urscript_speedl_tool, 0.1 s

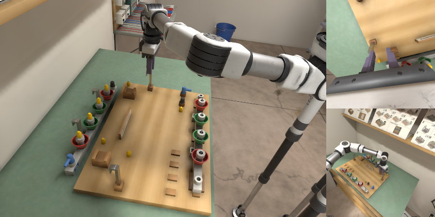R -9 501 851, 0 100 0, -21 0 -98, 31. Base. Camera 652, 6 64 77, 100 -9 0

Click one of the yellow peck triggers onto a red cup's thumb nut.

speedl(in_tool([-0.224, -0.096, 0.029, 0.03, -0.01, -0.72]), a=5)
rq_move(184)
set_base([0.000, 0.000, 0.00])
